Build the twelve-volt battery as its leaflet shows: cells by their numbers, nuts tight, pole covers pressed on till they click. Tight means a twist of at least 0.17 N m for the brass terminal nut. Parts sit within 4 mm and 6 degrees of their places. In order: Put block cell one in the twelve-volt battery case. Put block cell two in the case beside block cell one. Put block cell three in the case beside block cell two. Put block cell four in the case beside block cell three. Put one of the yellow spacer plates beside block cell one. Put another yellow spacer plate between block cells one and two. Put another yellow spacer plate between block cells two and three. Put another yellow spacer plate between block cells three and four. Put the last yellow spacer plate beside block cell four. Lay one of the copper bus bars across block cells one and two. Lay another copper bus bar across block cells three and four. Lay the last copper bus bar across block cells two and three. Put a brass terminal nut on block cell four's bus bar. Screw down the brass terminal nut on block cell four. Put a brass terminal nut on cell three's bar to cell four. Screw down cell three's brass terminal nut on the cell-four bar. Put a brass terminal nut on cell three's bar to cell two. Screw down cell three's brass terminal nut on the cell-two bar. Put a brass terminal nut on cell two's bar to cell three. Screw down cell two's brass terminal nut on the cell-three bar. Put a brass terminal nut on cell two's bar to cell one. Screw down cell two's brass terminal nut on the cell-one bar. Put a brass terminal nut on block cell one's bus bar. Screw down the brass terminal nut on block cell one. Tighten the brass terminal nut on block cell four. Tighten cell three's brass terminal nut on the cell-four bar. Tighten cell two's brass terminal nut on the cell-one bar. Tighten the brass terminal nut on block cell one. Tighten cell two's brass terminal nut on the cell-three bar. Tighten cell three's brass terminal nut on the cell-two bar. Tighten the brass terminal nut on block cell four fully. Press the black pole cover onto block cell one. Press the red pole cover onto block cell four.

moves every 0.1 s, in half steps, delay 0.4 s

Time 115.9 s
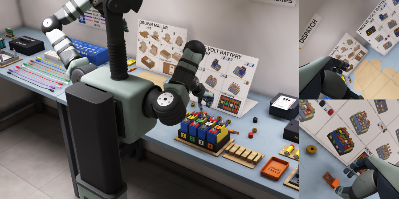C529 R551757680500600500580501560030t513518605i520561605m505561605r492534555e533655620 L452668717500600499437499422081t513510603i518411604m503411605r489410602e383640671

R502532498e512536505
R502516498e504520504
hold
hold
hold
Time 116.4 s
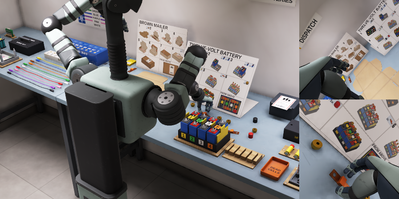C529 R551765680500600499580501560030t513518605i520561605m505561605r492534555e535663622 L452668717500600499437499422081t513510603i518411604m503411605r489410602e383640671

Rt500503500i499498500m500499500
Rt500506500i499495500m500495500
Rt500506500
Rt499506500i500495500m500495500
Rt499505500i500495500m500495500
Rt500505500i500495500m500495500
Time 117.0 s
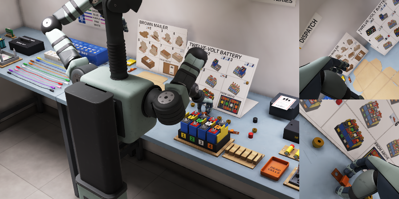C529 R551765680500600500580501560028t513519605i520560605m505560605r492534555e535664622 L452668717500600499437499422081t513510603i518411604m503411605r489410602e383640671

Rt500502499i500499500m500499500
Rt501507498i500498499m500499499
Rt501511496i500496498m500497498r500500498
Rt501513496i499494498m500495498
R500494496r500500498
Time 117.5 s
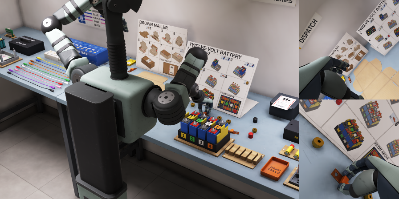C529 R551765680500600500580501560016t512525605i520553606m505554606r492534555e535664622 L452668717500600499437499422081t513510603i518411604m503411605r489410602e383640671

R499472492m500494498r500500498
R497446484500498500500m500493497r500500498
R491422463500494500500t500509497r500500498
R486408439500490500500
R481402419500486500500r500500498
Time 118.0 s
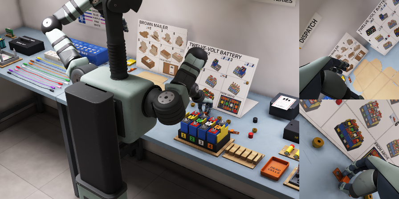C529 R551765680500600499580501560013t513528604i520552605m505555605r492534553e535662621 L452668717500600499437499422081t513510603i518411604m503411605r489410602e383640671

R477406408500484500500
R475414402500482500500
R475422402500482500500r500501498
R477440408498484500500
R479462422498486500500e514464430
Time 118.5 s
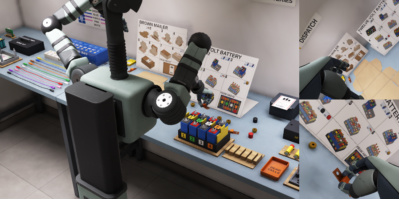C529 R547742666500600500574500567013t513528604i520552605m505554605r492534550e539637606 L452668717500600499437499422081t513510603i518411604m503411605r489410602e383640671

R485494447498490500500e515490466
R493524472r500501499e512510503
R499540490e511522527
R500542496e511526533
R500524498e506516522
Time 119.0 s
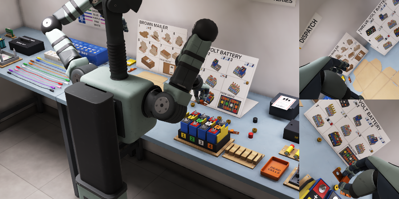C529 R541727643500600500564500577013t513527604i520552605m505554605r492535548e541623587 L452668717500600499437499422081t513510603i518411604m503411605r489410602e383640671

R500508496e503506508
Re502500500
hold
R502498498500498500500
R500500498502494498500
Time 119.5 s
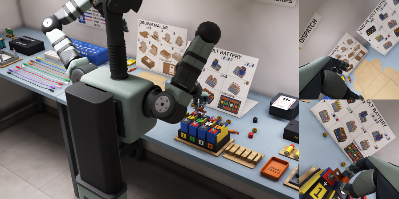C529 R541735641500600499563501577013t513527604i520552605m505554605r492536547e543628593 L452668718500600499437499422081t513510603i518411604m503411605r489410602e383640671

R500502496506490495500
R497502494505486493500
R497500494505488493500
R500502496504492496500
R500504498
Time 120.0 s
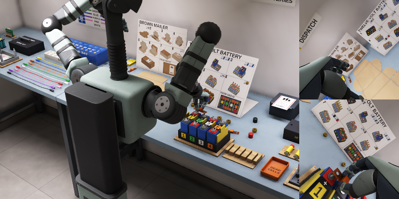C529 R541735641501600500561499579013t513527604i520552605m505554605r492536547e543628592 L452668717500600499437499422081t513510603i518411604m503411605r489410602e383640671

R500506498
R500508498
R500508498
R500506498
hold
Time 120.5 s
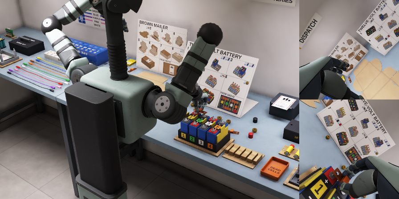C529 R540736641505600503555495584013t513527604i520552605m505554605r492536547e544629593 L452668717500600499437499422081t513510603i518411604m503411605r489410602e383640671

hold
hold
R500506496504498500500
R500512496506496497500
hold
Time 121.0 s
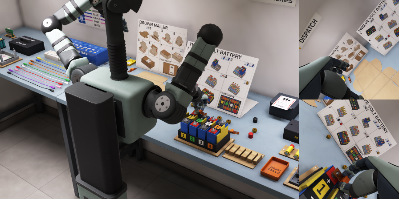C529 R540738641505600503555495583013t513527604i520552605m505554605r492536547e545630594 L452668717500600499437499422081t513510603i518411604m503411605r489410602e383640671

hold
R500500496502500500500
hold
hold
hold
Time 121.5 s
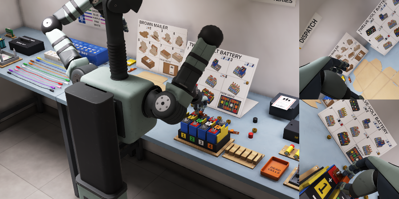C529 R541739641506600506553492584013t513528604i520552605m505554605r492536547e545632596 L452668717500600499437499422081t513510603i518411604m503411605r489410602e383640671

hold
Rt500504499i500498500m500496499
Rt500499500i500499500m500499500
Ri500501500m500501500
R500494496t500499500
R500472496t500498500i500502500m500501499
R500448498500502500500t500498500
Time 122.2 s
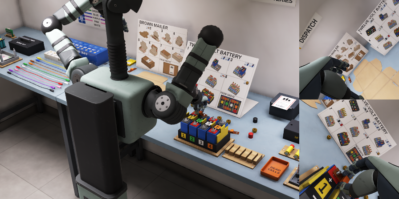C529 R541739641506600506553491584013t513528604i520552605m506555605r492536547e546632596 L452668717500600499437499422081t513510603i518411604m503411605r489410602e383640671

R508444497500518500500t500497500i500503500m500503500
R518456496500540500500t500497500m500502500r500499502
R530476499498570502500t500497500i500503500m500501500r500499504
R540494500498592502500t500497500r500498505
R546508500500602502500r500499505
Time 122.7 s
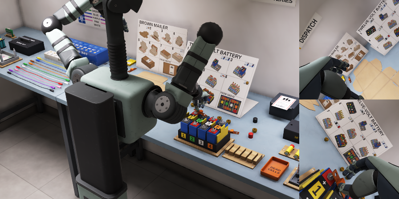C529 R541731641506600506558492581018t513525604i520555605m506557605r492536547e542625590 L452668717500600499437499422081t513510603i518411604m503411605r489410602e383640671

R550514497500606502500r500499504
R550518495500608504500
R548522494502606504500r500500502
R548526494502606502500
R548528494502606502500
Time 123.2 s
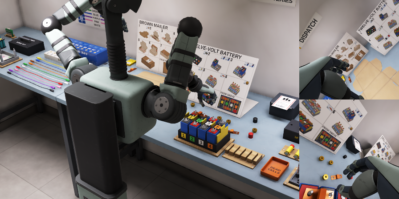C529 R552730641507600499599494513024t513521604i520558605m506558605r492534553e527627603 L452668718500600499437499422081t513510603i518411604m503411605r489410602e383640671

R548530496502606504500
R548534496502604504500e514596547
R548538496504604502500e502602544
R546540496504604500500e505614536
R542548496504600500500e524626518
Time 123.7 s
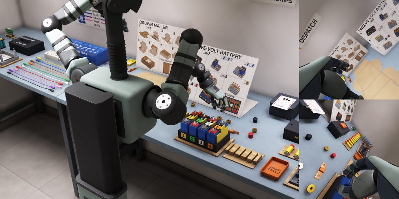C529 R564736640502600496572496431024t513521604i520558605m506558605r492534555e530641614 L452668717500600499437499422081t513510603i518411604m503411605r489410602e383640671

R540556496504590500500e542620500
R528556495504562500500e541594488
R514546495502530500500e523568488
R502526496502510500500e507536493
hold
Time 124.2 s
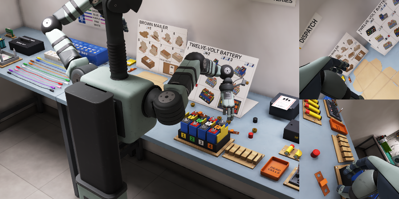C529 R577750640499600498477498403024t513521604i520558605m506558605r492534555e537676623 L452668717500600499437499422081t513510603i518411604m503411605r489410602e383640671

hold
R502498496500500500500
R502500496
hold
R500502496t500497500i500503500m500502500
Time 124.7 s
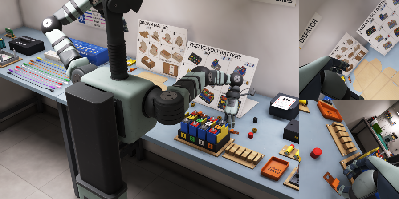C529 R578756640499600499464499407024t513521604i520558605m506558605r492534555e540684622 L452668717500600499437499422081t513510603i518411604m503411605r489410602e383640671

R498520496
R500538496m500502500
R500542496
R500532496
R499518494
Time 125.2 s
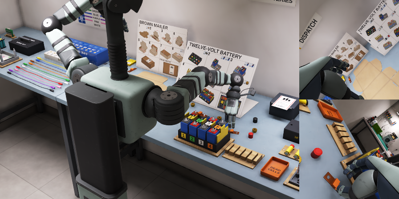C529 R579758640499600499464499407027t513519604i520560605m506560605r492534555e540686621 L452668717500600499437499422081t513510603i518411604m503411605r489410602e383640671

hold
hold
hold
Ri500498500m500499500
Rt500504500i500495500m500496500
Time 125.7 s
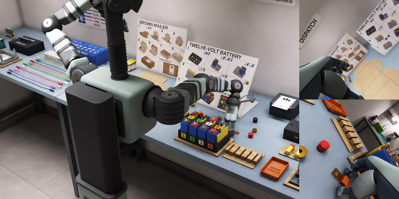C529 R579765640499600499464499407029t513518604i520561605m506560605r492534555e540692620 L452668717500600499437499422081t513510603i518411604m503411605r489410602e383640671

hold
Ri500495500m500496500
Rt500503500i500495500m500496500
Ri500495500m500496500
Rt500503500i500495500m500496500
Rt500498500i500498500m500496500
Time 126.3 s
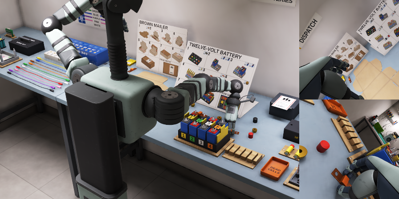C529 R579765640499600499464499407022t513522604i520556605m506557605r492534555e540692620 L452668717500600499437499422081t513510603i518411604m503411605r489410602e383640671

Rt500499500m500499500
Rt500504499i499497499m500499499
Rt501510498i499495498m500498499r500500498
Rt501512497i499495498m499496498
R500494496r500500497
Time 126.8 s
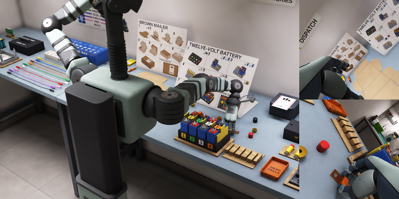C529 R579765640499600499464499407018t513521604i520551606m506552605r492534555e540692620 L452668717500600499437499422081t513510603i518411604m503411605r489410602e383640671

R500472496i499495499m500495498
R498448496m500494498r500500498
R498426496t500508498r500500498
R495412494500502500500r500500498
R487400487500506500500
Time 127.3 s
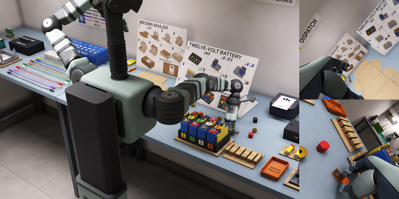C529 R579763640499600499464499407013t513525603i520550605m505552605r492534553e540690621 L452668717500600499437499422081t513510603i518411604m503411605r489410602e383640671

R474396476500514500500t500509498r500500498e489396493
R452414460500524500500e504384474
R435436448500532500500e527388449
R431468446498534502500r500501498e558420430
R437494452498530502500e577456421
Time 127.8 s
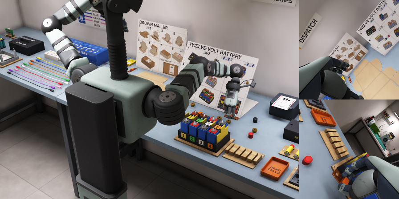C529 R577742639500600499461499408013t513525604i520549605m505552605r492534550e538674622 L452668717500600499437499422081t513510603i518411604m503411605r489410602e383640671

R459514470500520500500e561488442
R481524486e530506475
R491518495t499509498r500501499
hold
R498502498500500502500
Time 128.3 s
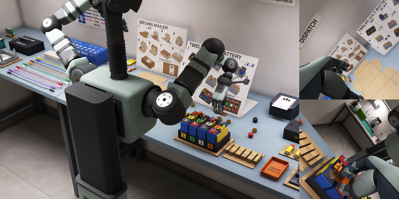C529 R561732627500600499438499422013t513525604i520549605m505552605r492535548e552649604 L452668717500600499437499422081t513510603i518411604m503411605r489410602e383640671

R500500496
hold
hold
hold
R500500496
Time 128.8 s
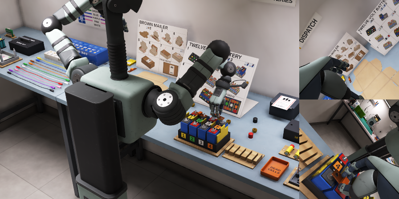C529 R560735627499600499437499422013t512525604i520549605m505552605r492536547e554650603 L452668717500600499437499422081t513510603i518411604m503411605r489410602e383640671

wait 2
R501502494498494502500
R501504494497488506500e472496525
R501504494496490504500
R500502496
R500506496
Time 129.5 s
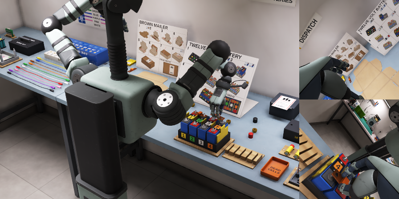C529 R560735626498600498438498421013t512525604i520549605m505552605r492536547e553650604 L452668717500600499437499422081t513510603i518411604m503411605r489410602e383640671

R500510496e498500502
R500508496
R500504496
R500502498
hold
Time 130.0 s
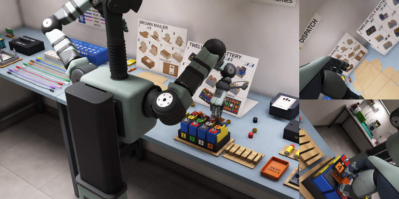C529 R560737626496600497442495419013t512525604i520549605m505552605r492536547e551649606 L452668717500600499437499422081t513510603i518411604m503411605r489410602e383640671

hold
hold
R500506496494496503500
R500512498488492505500
R500510500
hold
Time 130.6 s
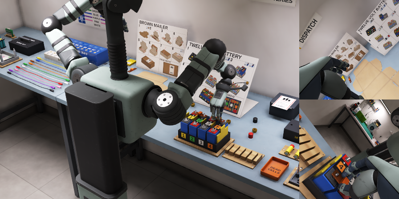C529 R560738626497600497442495419013t512525604i520549605m505552605r492536547e551649606 L452668717500600499437499422081t513510603i518411604m503411605r489410602e383640671

R499500494500500500500
hold
hold
hold
R500502498t500505499i500499500m500497499
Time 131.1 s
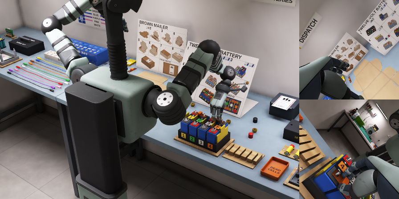C529 R560739626494599491445489417013t512525604i520549605m505552605r492536547e546652611 L452668718500600499437499422081t513510603i518411604m503411605r489410602e383640671

Rt500501500i500501500m500499500
Rt500499500m500501500
R500496496t500499500i500501500
R500474496t500499500i500502500m500502500
R502450496500492500500t500499500m500502500
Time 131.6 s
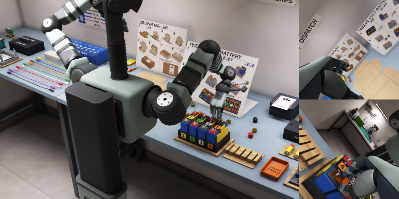C529 R560739626494599491445489417013t512524604i520549605m505552605r492536547e546652612 L452668717500600499437499422081t513510603i518411604m503411605r489410602e383640671

R511442491502462500500t500496500i500504500m500504500
R523448488502428500500t500497500i500507500r500499503
R531460485502406500500t500499500m500503500r500498505
R535472483502400500500r500498506
R537478483504396500500r500499505
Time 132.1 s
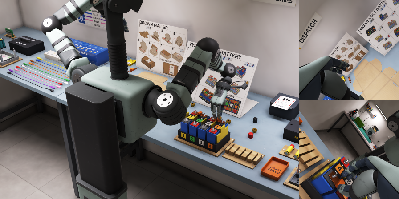C529 R560734626495599491447489416017t512523604i520551605m505554605r492536547e543649612 L452668717500600499437499422081t513510603i518411604m503411605r489410602e383640671

R539482482504394500500r500500504e465444465
R537484483502396500500e468446459
R537486483502396500500e472448454
R537488485502396502500r500500501
R537490485502394502500
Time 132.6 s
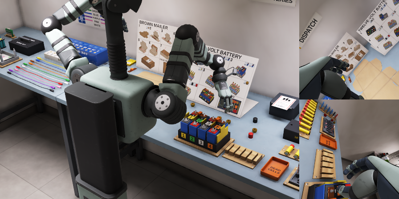C529 R570724622502600493535492407024t512521604i520557605m505558605r492534553e523631609 L452668717500600499437499422081t513510603i518411604m503411605r489410602e383640671

R537492483502394502500
R537492483500394504500
R537496485500400502500e560476412
R535498485500404502500e550488429
R533498487500406502500e547500447
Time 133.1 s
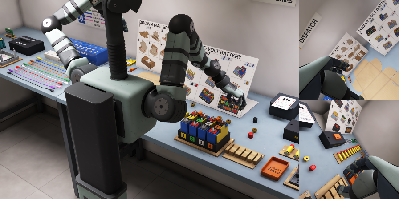C529 R579721618504600498597496478024t512521604i520557605m505558605r492534555e522618593 L452668717500600499437499422081t513510603i518411604m503411605r489410602e383640671

R533496489500404500500e562512452
R533500487498400500500e581526442
R535506485498398500500e593542439
R533514483500406500500e586552456
R525522486500428500500e566550480
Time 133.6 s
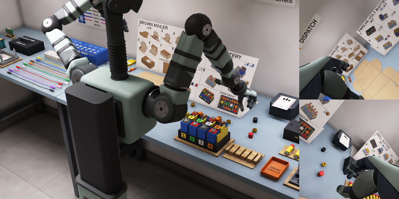C529 R587720615500600501583499556024t512521604i520557605m505558605r492534555e534615577 L452668717500600499437499422081t513510603i518411604m503411605r489410602e383640671

R513518493498454500500
R504508498500480500500
hold
hold
hold
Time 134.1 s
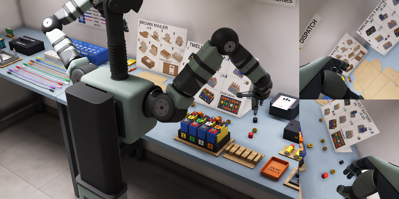C529 R596724612499600501510500600024t512521604i520557605m505558605r492534555e556627565 L453668717500600499437499422081t513510603i518411604m503411605r489410602e383640671

hold
hold
R500498502
R498498502
hold
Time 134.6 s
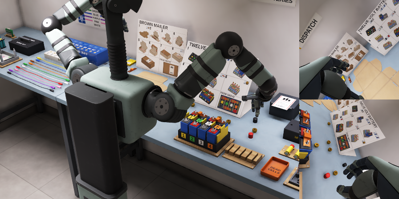C529 R596724612499600501505499600024t512521604i520557605m505558605r492534555e556627564 L452668717500600499437500422081t513510603i518411604m503411605r489410602e383640671

hold
hold
B501502503
B504506510
B509512520
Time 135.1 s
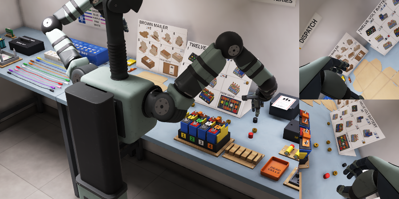C529 R596724612499600501505499600024t512521604i520557605m505558605r492534555e556627565 L452668717500600499437499422081t513510603i518411604m503411605r489410602e383640671

B514519531
B519526542
B523531551
B526536558
B528541566
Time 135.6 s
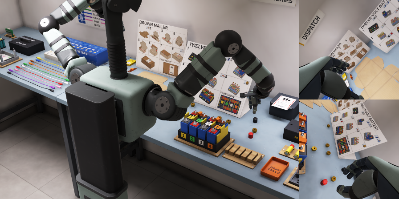C529 R593724625498600501500499600024t512521604i520557605m505558605r492534555e555627576 L444667721500600500442500419081t513510603i518411604m503411605r489410602e376640673

B530545572
B531547576
B532549579
B533550580
B533550579
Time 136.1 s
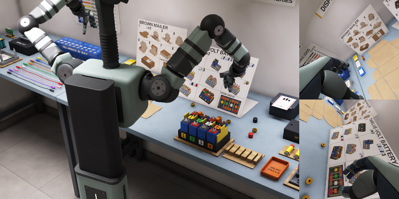C529 R570724679498600500477499597024t512521604i520557605m505558605r492534555e545627623 L403668740500600499462499408081t513510603i518411604m503411605r489410602e348640676

B532548577
B531546575
B529543569
B527539563
B524534556
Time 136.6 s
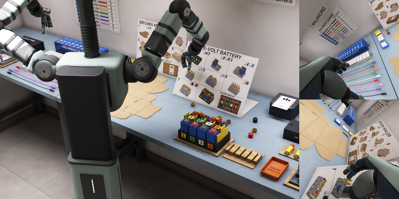C529 R522724739498600500450500586024t512521604i520557605m505558605r492534555e515627677 L345668748500600499490499400081t513510603i518411604m503411605r489410602e312640671

B520529548
B516523537
B512517528
B508510517
hold
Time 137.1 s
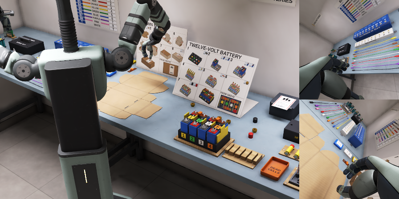C529 R475724774499600499431500573024t512521604i520557605m505558605r492534555e483627711 L300668742501600499513499401081t513510603i518411604m503411605r489410602e286640659

hold
hold
hold
hold
R496500502i500501500
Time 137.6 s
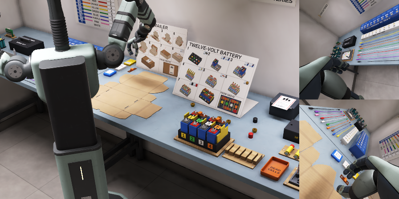C529 R463724780499600499427500569024t512521604i520557605m505558605r492534555e474627719 L290668738501600500519499402081t513510603i518411604m503411605r489410602e280640656

R494510521t500497500i500503500m500503500
R490524543
R484544572500498500500
R481558594
R477568604
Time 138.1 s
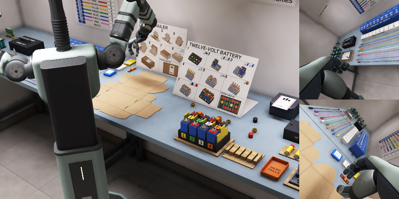C529 R463725782499600499427499569025t512520604i520558605m505558605r492534555e474629720 L290668738501600500519499402081t513510603i518411604m503411605r489410602e280640656

R475572603
R478576592502498500500
R481576576
R488566549
R496550524
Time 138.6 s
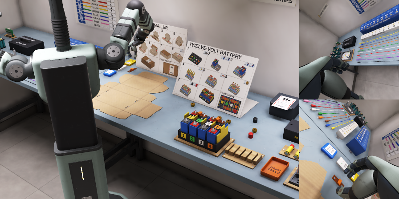C529 R457741806499600498427500568030t512518604i520560605m505561605r492534555e472651738 L290668739501600499519499402081t513510603i518411604m503411605r489410602e280640656

R499526508
hold
hold
hold
hold
